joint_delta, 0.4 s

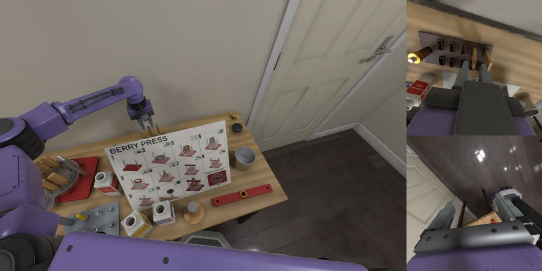R joints 147 68 29 53 -31 -118 -71, 450 -670 353, 0 0 -100, -100 6 0, 94. L joints 89 50 79 81 -61 -93 85, 573 311 139, 0 0 -100, 44 -90 0, 28. Torso joints 794. Base. Head 6 54. Camera 123 7 720, 58 6 -81, 10 -100 0

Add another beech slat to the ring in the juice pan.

R501501500500500500500500 L470484485474473551472500 B500500500
